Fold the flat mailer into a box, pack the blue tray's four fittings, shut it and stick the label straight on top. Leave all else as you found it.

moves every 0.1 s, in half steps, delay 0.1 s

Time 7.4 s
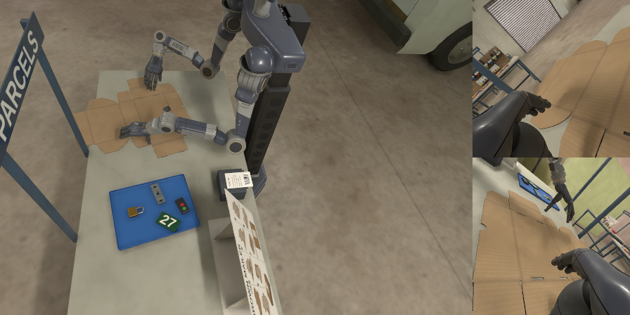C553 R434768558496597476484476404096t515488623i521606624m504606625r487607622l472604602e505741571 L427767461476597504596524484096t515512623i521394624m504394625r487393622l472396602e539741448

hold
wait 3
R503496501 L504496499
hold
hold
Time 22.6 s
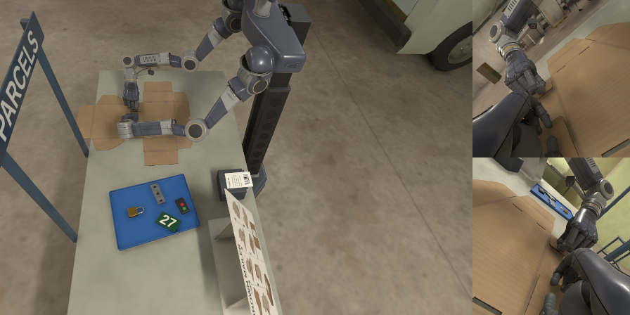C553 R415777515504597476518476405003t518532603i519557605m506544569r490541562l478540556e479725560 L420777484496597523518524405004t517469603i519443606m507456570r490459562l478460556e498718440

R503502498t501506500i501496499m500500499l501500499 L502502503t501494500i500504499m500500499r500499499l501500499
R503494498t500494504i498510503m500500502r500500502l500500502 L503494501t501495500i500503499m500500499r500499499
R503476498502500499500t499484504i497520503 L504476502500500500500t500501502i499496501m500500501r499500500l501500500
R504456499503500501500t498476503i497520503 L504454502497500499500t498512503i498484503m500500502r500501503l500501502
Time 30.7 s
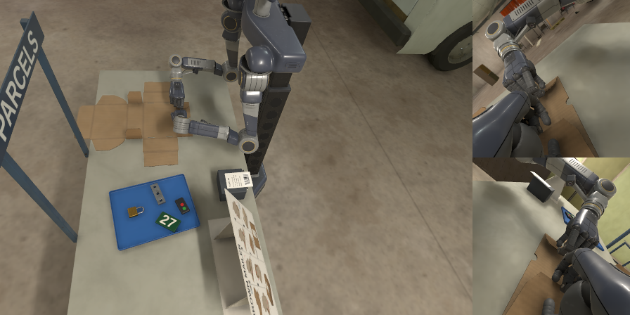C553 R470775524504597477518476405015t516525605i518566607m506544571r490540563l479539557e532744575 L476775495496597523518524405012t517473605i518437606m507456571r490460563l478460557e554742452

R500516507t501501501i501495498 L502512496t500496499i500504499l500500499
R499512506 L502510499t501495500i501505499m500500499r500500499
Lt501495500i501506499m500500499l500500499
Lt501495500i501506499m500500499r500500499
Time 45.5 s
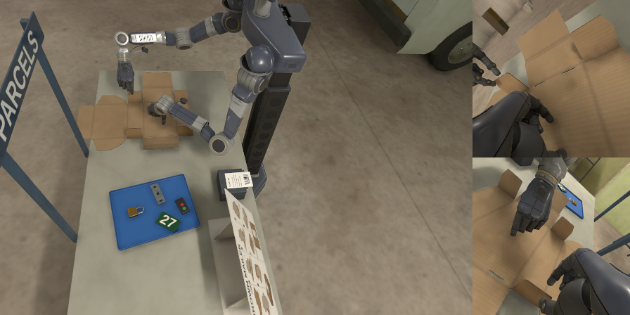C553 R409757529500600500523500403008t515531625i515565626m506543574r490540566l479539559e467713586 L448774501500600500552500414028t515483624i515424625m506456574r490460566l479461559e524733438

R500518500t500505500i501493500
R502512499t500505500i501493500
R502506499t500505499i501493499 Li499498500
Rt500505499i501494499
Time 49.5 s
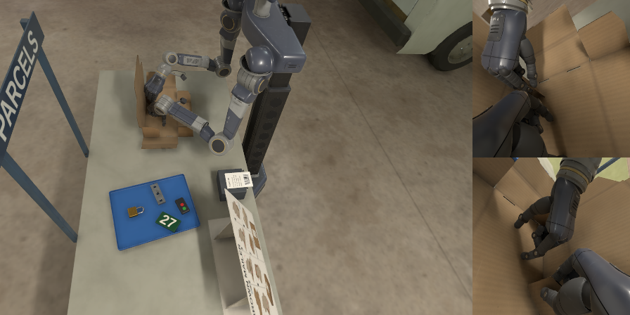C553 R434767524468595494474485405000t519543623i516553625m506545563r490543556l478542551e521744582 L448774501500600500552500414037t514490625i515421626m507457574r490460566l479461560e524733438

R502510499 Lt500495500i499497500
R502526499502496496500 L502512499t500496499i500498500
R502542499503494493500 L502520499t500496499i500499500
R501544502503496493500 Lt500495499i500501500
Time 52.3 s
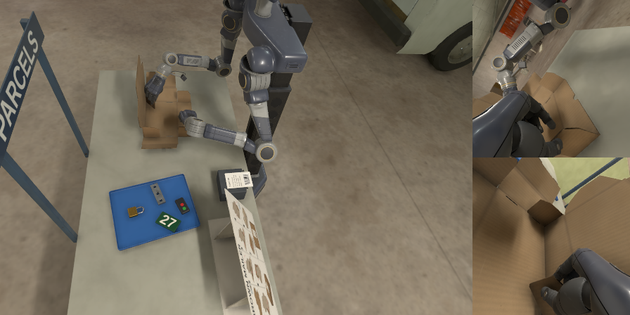C553 R434768524469595493475485404000t520544622i516554626m506545563r490543556l478542551e520744582 L483757478471593522506525403006t515468624i515437625m506457574r490460566l478461560e568730431

L496520501t500496500i500505500e503490486
L496514501t500496500i500505500e500490486
Lt500496500i501505500e501494490
Lt500496500i501505500
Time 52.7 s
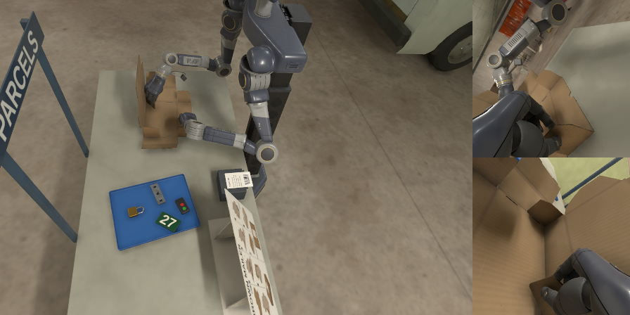C553 R434768524469595493475485404000t520544622i516554626m506545563r490543556l478542551e520744582 L483761478471593522506525403000t515463624i516442626m506457574r490460566l478461560e569727428

L497502499t500496500i501505500
Lt500495500i500505500
L491500501501500490500t501489496i502512495m500500499r500500499l501500499e481492481
L485496503501500480500t503476488i505525487m500500497r500500497l501500497e457492471
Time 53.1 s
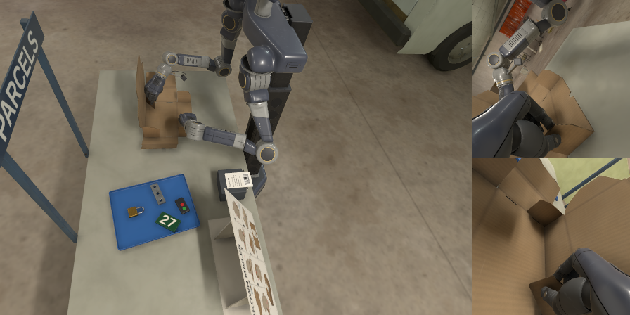C553 R434768524469595493475485404000t520544622i516554626m506545563r490543556l478542551e520744582 L483761478472593522506525403000t515460625i516445626m506457574r490460566l478461560e569727427

L477494501505500471500t505465479i508534477e435496470
L471492500506500465500i507533479m500500497r500500497
L467492497507500462500t505465481m500500497r500500497l501500497
L465494497505498461500i507534479m500500497r500500497
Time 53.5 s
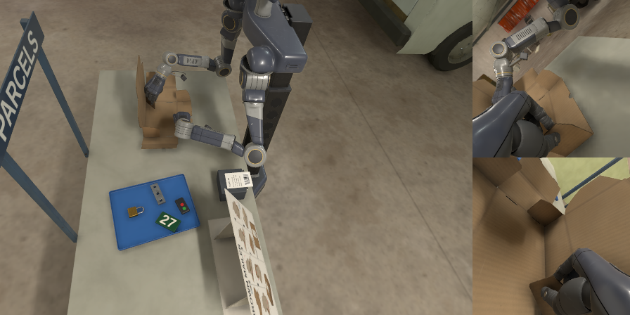C553 R434768524469595493475485404000t520544622i516554626m506545563r490543556l478542551e520744582 L479760478494597525512526404000t515458623i517447625m506457571r490460563l479461557e556725421

L463498495505498461500m500500497r500500497
L462502496507500462500m500500497r500500497l500500498
L459504496505500463500
L458510494504500462500t504467482m500500497r500499497l500500498e419474496
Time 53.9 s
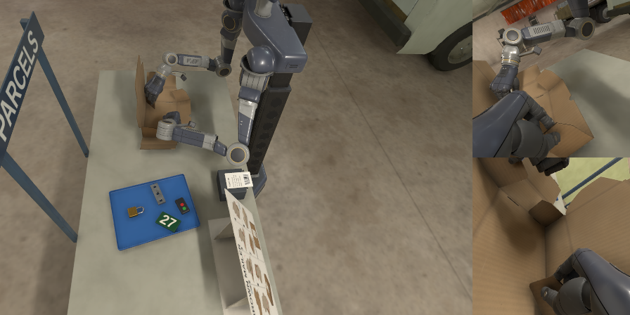C553 R434768524469595493475485404000t520544622i516554626m506545563r490543556l478542551e520744582 L474759478522593529519525405000t516458623i517447625m506456567r491460559l479461554e538722417

L458514494505498463500e423476502
L458518494504498469500
L460522493501500480500t504468482m500499498r499499499l500499499
L462524493
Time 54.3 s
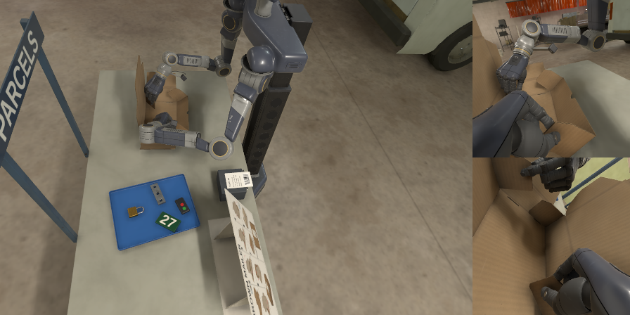C553 R434768524469595493475485404000t520544622i516554626m506545563r490543556l478542551e520744582 L466759477545583532525523406000t516457623i517447625m507456565r491460557l479461552e521717418

L475520495
Lm500499499r500498499l500499499
hold
hold
L498514497
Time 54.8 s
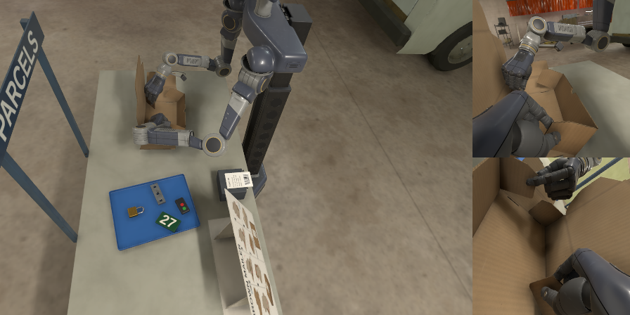C553 R434768524469595493475485404000t520544622i516554626m506545563r490543556l478542551e520744582 L462760476546582532526522406000t516458623i517447625m506455563r490457556l478459551e515715420

L494516494499500503500
L485522495499492513500
L480528499499484524500
L481528500498482530500
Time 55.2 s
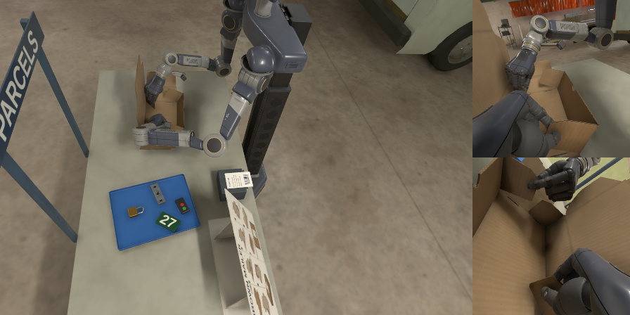C553 R434768524469595493475485404000t520544622i516554626m506545563r490543556l478542551e520744582 L460762476540585534528524407000t516457623i517446625m506455563r490457556l478459551e516716420

L484528498500482529500
L487528494503484522500e544524502
L489528490504486517500e534518504
L493526493504492509500
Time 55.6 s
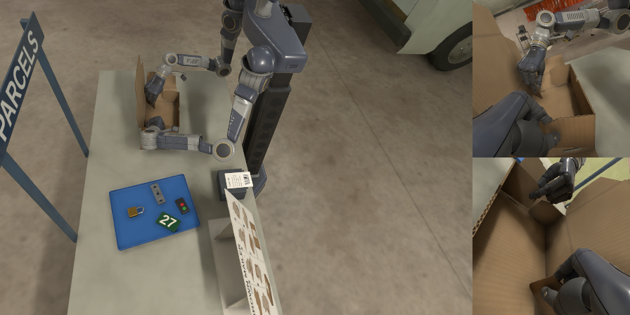C553 R434768524469595493475485404000t520544622i516554626m506545563r490543556l478542551e520744582 L456765475521590539534530411000t516457623i517446625m506455563r490457556l478459551e524721420

L496522498t503469483l500499500
hold
hold
R515532509506494494500t500516493i504480492 L501518502499500503500
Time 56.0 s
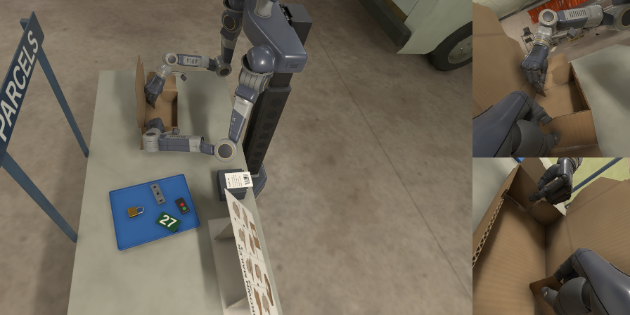C553 R434768524469595493475485404000t520544622i516554626m506545563r490543556l478542551e520744582 L455766475518590540536532412000t516457623i517446625m506455563r490457556l478458551e526722421

R527524520510490493500t501500500i500499500 L500520500
R526512521512482492500t501498500i500501500 L500520500499500503500
R516496521510472493500t502497500i500501499 L500522500t504467482
R505474523511468495500t501497499i500503499 L503524501
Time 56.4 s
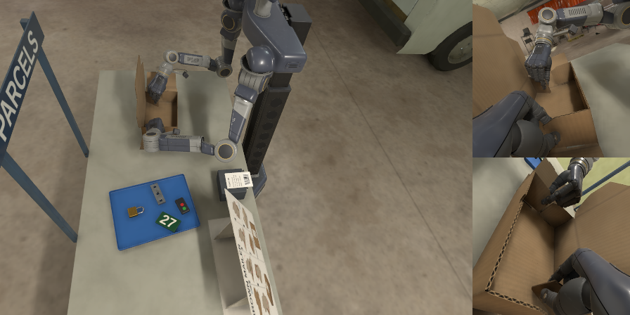C553 R438769528472596496484491402000t519541623i516556626m506545563r490543556l478542551e522744582 L455767475516590540535533412000t516457623i517446625m506455563r490457556l478458551e527722421

R504460524509468496500t499492500i499508499m500500502r500499502l500499501 L503524501
R506446527508468497500t497481501i499517499m500497504r500500504l501498505
R508432531509470499500t496476502i499521500m500499507r500499505l500498503 L503524501
R507422526504482499500m500500504r500499503l501498505
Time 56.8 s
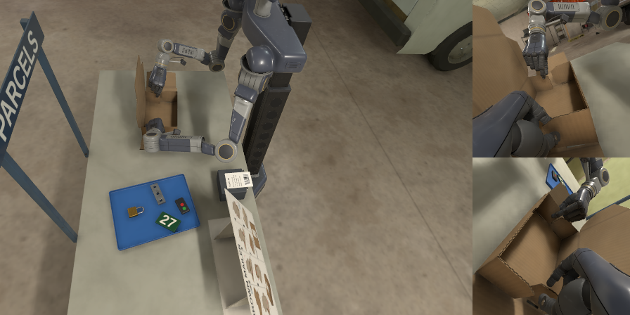C553 R440759533475597496508498400011t518529624i515567625m506543566r490543559l478541553e511741588 L455767475515590540534533412000t516457623i517446625m506455563r490457556l478458551e528722421

R505424516502494499500m500501506r500497504l500500503e456480528
R504452507m500500505
Rr500498503l500500502
Rr500500502
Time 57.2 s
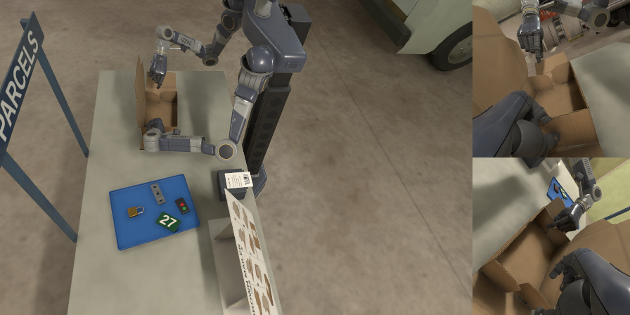C553 R441745536475597497513500401032t516515625i515579625m506543573r490540563l478540557e502737594 L455767475515590540534533412000t516457623i517446625m506455563r490457556l478458551e528723421

Rr500500502
Rl500500501
Rr500501501
R497502502
R496504501
Rl501499501
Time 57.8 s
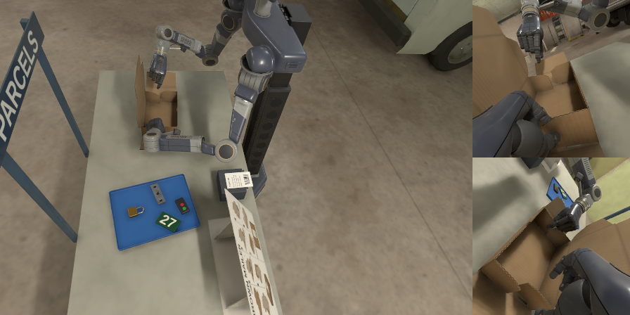C553 R441746536475597497513500401032t516514625i515579625m506543574r490540566l478540559e502737594 L455767475515590540534533412000t516457623i517446625m506455563r490457556l478458551e528723421

R498502501
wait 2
Rt499499500i500501501m500500501
Rt499494501i501507501m499501510r500499504
Rt499485501i503516501m499508530r499499521l501497511
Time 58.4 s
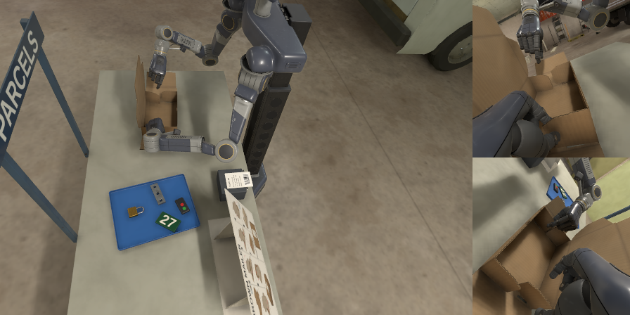C553 R441746536475597497513500401032t515514625i515580625m506543574r490541566l479539560e502737594 L455767475515590540534533412000t516457623i517446625m506455563r490457556l478458551e528723421

Rt500478500i505519500m498535547r496523549l499508536
Rt501480497i503516498m499554540r497552552l495538548
Rt501487497i502510498m499550522r498565534l490564532
Ri502506498m499530504r500543510l493558508
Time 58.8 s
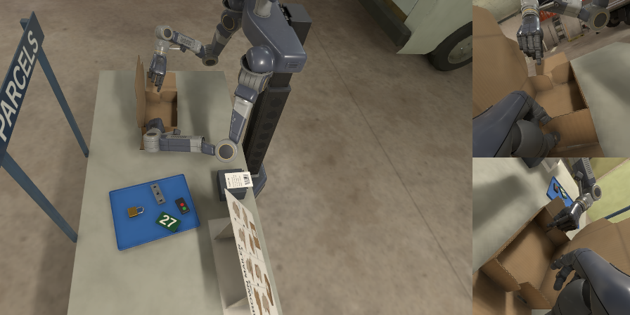C553 R441746536475597497513500401078t515493625i519600626m505571621r488558613l478545595e502737594 L455767475515590540534533412000t516457623i517446625m506455563r490457556l478458551e528723421

Rm500516500r501518499l498532494
Rr500508498l501511495
Rm500505500l501504498
R499500506497500499500t500513502i500493501m500490500r500495499l500496502
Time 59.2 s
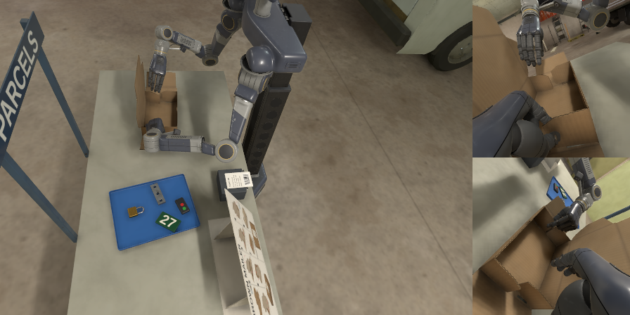C553 R441746536475597497513500401096t515488623i521603625m504605626r488602623l472603603e502737594 L455767475515590540534533412000t516457623i517446625m506455563r490457556l478458551e528723421

R496498517491500497500t500517502i500489501m500488500r500489500l500491504
R495496532481502493500t500516501i500491500m500489500r500489500
R493494548472502490500t499511500m500489500r500489500l500494503
R492494558468502487500t499510500i500495499m500488500r500489500l500491503
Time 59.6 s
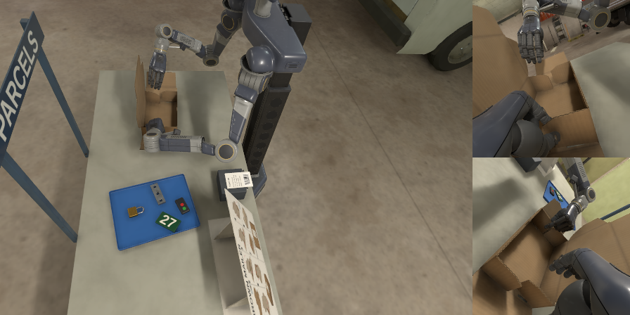C553 R440745540477597490512492401076t516503625i521592627m504595626r487595622l472596606e504738594 L455767475515590540534533412000t516457623i517446625m506455563r490457556l478458551e528723421

R491492560466502488500t500506500i500491500m500488500r500489500l500488502
R491492560464502488500t500505500i500490500m500494500r500490500l501491501
R491494560465502487500t500503500i500490500m500495500r500495500l500495500 L503524501
R490496561465502487500i500497500m500496500r500497500l500497500
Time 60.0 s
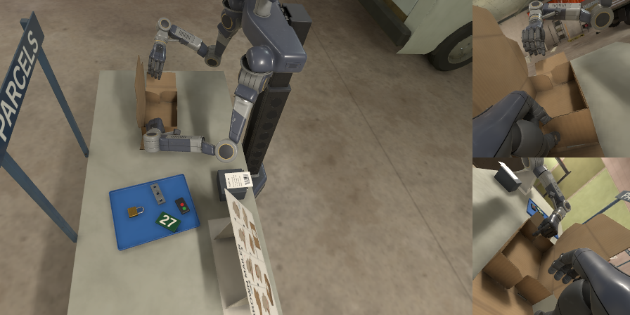C553 R439743552485592465509466406057t515511625i521584626m504582626r488582622l472584609e508739596 L455767475515590540534533412000t516457623i517446625m506455563r490457556l478458551e528723421

R490498561468504487500t500503500i500497500
R492506565471510485500t500505499i500497499m500498499
R496522567479516483500t500501500i500498500
R498536570488520482500
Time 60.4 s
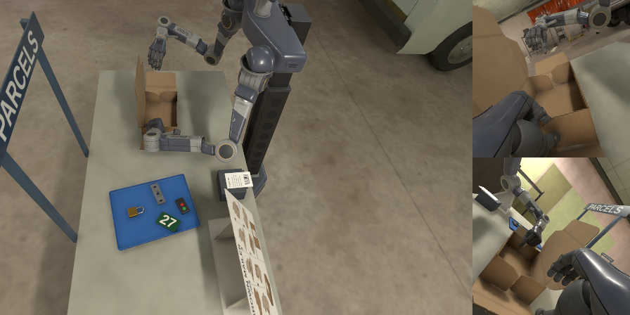C553 R438743564492582443501443418049t515515625i521579626m504578626r488580622l472581609e507738598 L455767475515590540534533412000t516457623i517446625m506455563r490457555l478458551e528723421

R498546570496524479500t500499500e516500514
R498552563499524479500
R499558546500520486500
R501560523502512492500
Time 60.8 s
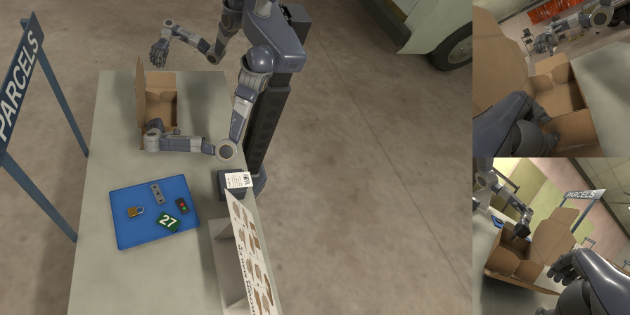C553 R438752579493579439479439423048t515515624i521578626m504578625r488580622l472581609e510738600 L455767475515590540534533412000t516457623i517446625m506455563r490457555l478458551e528723421

R501562502501506494500
R499556491
R501544490
R500528493
